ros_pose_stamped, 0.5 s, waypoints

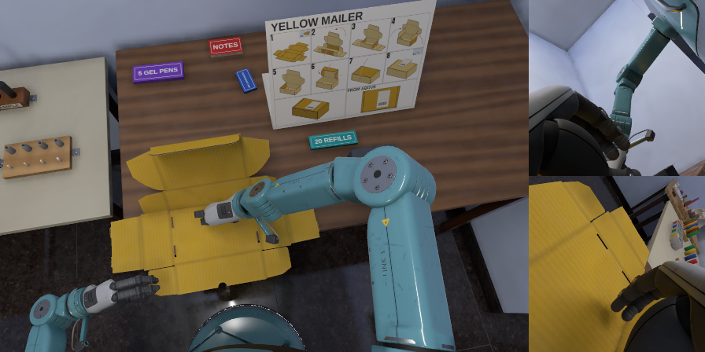R 447 -30 817, 25 1 -97, 0 100 1, 64, tips 15 7 124, 21 86 125, 4 86 125. L 290 142 883, 6 -92 -40, -17 38 -91, 22, tips 15 -29 125, 21 -65 126, 4 -65 125. Base. Camera 209 -88 1736, 33 -7 -94, -17 -99 1
right_pose: {position: {x: 0.4466, y: -0.0303, z: 0.8166}, orientation: {x: -0.001, y: 0.992, z: 0.004, w: 0.128}}
right_gripper: {position: 0.0642}
right_thumb: {thumb_x: 0.0148, thumb_y: 0.0072, thumb_z: 0.1245}
right_index: {index_x: 0.0207, index_y: 0.0864, index_z: 0.1254}
right_middle: {middle_x: 0.0037, middle_y: 0.0863, middle_z: 0.1248}
left_pose: {position: {x: 0.2904, y: 0.1418, z: 0.8826}, orientation: {x: 0.086, y: -0.831, z: 0.549, w: 0.024}}
left_gripper: {position: 0.0216}
left_thumb: {thumb_x: 0.0153, thumb_y: -0.0287, thumb_z: 0.1246}
left_index: {index_x: 0.0208, index_y: -0.0654, index_z: 0.1258}
left_middle: {middle_x: 0.0043, middle_y: -0.0652, middle_z: 0.1254}
base: {forward: 0.0000, left: 0.0000, turn_left: 0.000}

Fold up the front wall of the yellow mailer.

right_pose: {position: {x: 0.4462, y: -0.0302, z: 0.7862}, orientation: {x: 0.002, y: 0.993, z: 0.005, w: 0.122}}
right_gripper: {position: 0.0647}
right_thumb: {thumb_x: 0.0149, thumb_y: 0.0069, thumb_z: 0.1245}
right_index: {index_x: 0.0207, index_y: 0.0866, index_z: 0.1254}
right_middle: {middle_x: 0.0037, middle_y: 0.0857, middle_z: 0.1248}
left_pose: {position: {x: 0.2658, y: 0.1291, z: 0.8299}, orientation: {x: 0.270, y: -0.713, z: 0.613, w: 0.206}}
left_gripper: {position: 0.0217}
left_thumb: {thumb_x: 0.0154, thumb_y: -0.0283, thumb_z: 0.1246}
left_index: {index_x: 0.0208, index_y: -0.0656, index_z: 0.1258}
left_middle: {middle_x: 0.0043, middle_y: -0.0656, middle_z: 0.1257}
